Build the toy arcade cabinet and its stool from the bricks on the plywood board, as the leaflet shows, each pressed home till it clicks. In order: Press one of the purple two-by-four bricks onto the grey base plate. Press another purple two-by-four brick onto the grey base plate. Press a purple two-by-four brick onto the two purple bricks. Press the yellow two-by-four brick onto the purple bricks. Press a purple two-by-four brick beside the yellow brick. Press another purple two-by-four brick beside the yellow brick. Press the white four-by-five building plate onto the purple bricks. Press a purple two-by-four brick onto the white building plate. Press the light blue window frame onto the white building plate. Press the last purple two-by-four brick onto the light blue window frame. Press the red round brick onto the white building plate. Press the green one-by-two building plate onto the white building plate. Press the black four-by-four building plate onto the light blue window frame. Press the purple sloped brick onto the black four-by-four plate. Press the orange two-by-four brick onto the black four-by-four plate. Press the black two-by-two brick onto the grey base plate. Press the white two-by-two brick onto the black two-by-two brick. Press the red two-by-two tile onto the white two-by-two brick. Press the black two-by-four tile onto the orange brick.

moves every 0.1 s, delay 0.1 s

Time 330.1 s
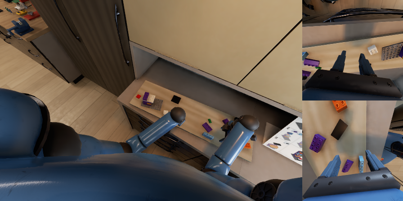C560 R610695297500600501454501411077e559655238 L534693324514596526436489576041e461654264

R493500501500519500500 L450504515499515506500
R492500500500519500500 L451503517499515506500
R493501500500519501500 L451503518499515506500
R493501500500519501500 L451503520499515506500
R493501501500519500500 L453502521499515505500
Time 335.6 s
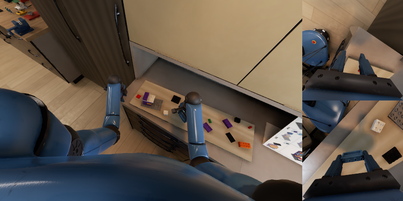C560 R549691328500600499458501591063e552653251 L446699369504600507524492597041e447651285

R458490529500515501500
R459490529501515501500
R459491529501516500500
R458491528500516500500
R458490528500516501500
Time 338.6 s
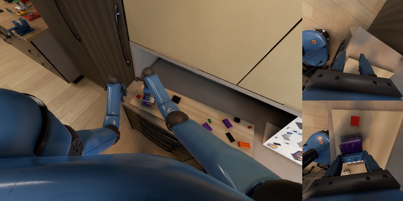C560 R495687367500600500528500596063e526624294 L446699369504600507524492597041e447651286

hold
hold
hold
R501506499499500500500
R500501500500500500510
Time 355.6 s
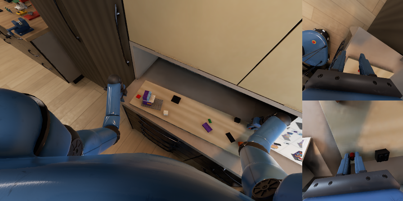C560 R672708314508599515412500548015e601635262 L446699369504600507524492597041e447651285

hold
hold
R490491502500497500500
R477484505500493500500
R463486509499489500500
R452491512498486500500
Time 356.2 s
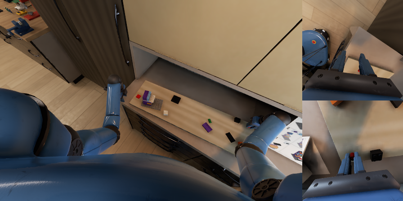C560 R665704315507599515409500541014e594640260 L446699369504600507524492597041e447651285

R447495513498484500500
R446496514498484500500
R447495514498484501500
R447495514498484501500
R447495514499484501500
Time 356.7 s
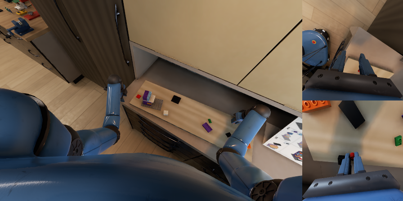C560 R639701322504599513401502516014e581647258 L446699369504600507524492597041e447651285

R447495514499484501500
R447494513499484501500
R447495513499484501500
R447495514500484501500
R447495514500484501500
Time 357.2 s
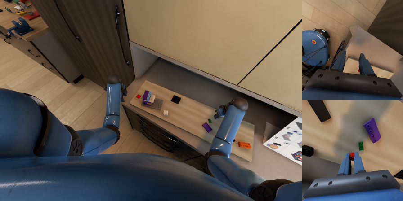C560 R607698330499599511402501482014e567651255 L446699369504600507524492597041e447651285

R447494513499484501500
R447494513499484501500
R448495514500484501500
R448495514500484501500
R447494514500484501500
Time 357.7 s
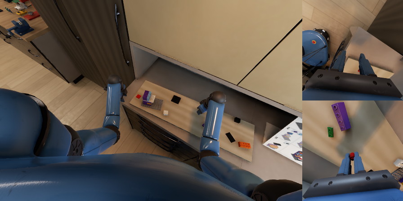C560 R578695338495599509412500453014e560651257 L446699369504600507524492597041e447651285

R447494514500484502500
R448494513501484502500
R448494513501484501500
R447494513500485501500
R447495513500484502500
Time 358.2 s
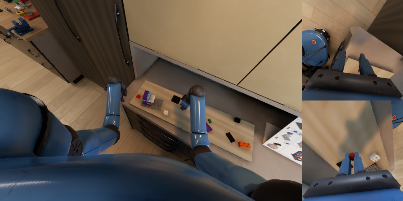C560 R549692346491599508430499428014e552649264 L446699369504600507524492597041e447651285

R447495514501484502500
R448494514501484502500
R448494513501484502500
R448494513502485502500
R451494512502486501500
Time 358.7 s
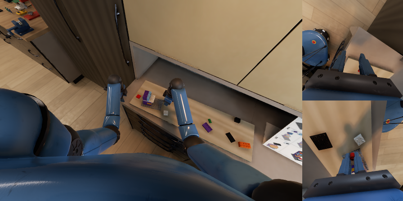C560 R520689353486599505455499411014e543644274 L446699369504600507524492597041e447651285

R457495511501487501500
R468496508501490501500
R480497505501494501500
R491498502501497501500
hold
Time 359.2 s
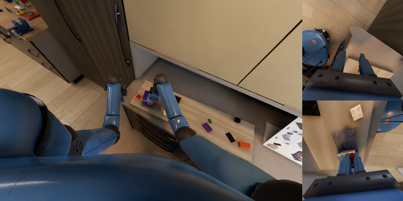C560 R502687358484599505472500404014e536639280 L446699368504600507524492597041e447651285

R500500500
hold
hold
R498500501
R496501501
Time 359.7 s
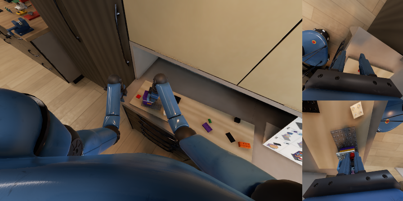C560 R501687358484599505473500404014e536639280 L446699369504600507524492597041e447651285

R497502501
R499503500
R500503500
R501504500
R501504500
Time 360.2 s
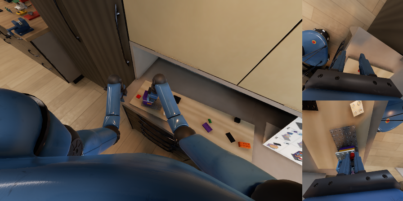C560 R500689358484599505473500404014e536639280 L446699369504600507524492597041e447651285

R500504499
R500504499
R500507499499501500500
R500509499
R501512498499500499500
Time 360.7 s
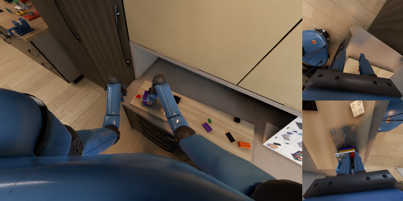C560 R500690359483598505472500404014e536638281 L446699369504600507524492597041e447651286

R501513498
hold
hold
R500507498
R499503498
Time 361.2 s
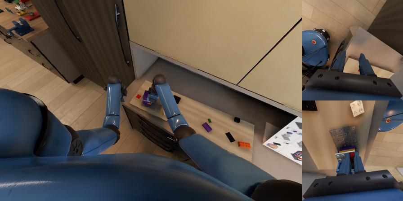C560 R500690359484599505472500404014e536638281 L446699369504600507524492597041e447651286

R500502497
hold
R502501499500500500500
hold
R502500501
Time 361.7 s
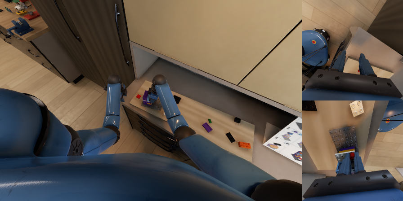C560 R501690358484599505472500404014e536639280 L446699369504600507524492597041e447651285

R501500502
R500500502
R498500501
R497500500
R498500499
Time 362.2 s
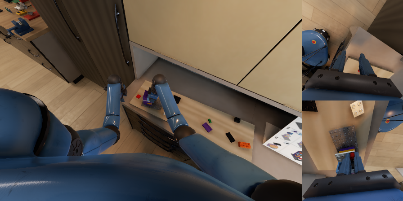C560 R500690359484599504472500404014e535638281 L446699369504600507524492597041e447651285

R499500498
R500501498
R500503499
R501505499
R501507499
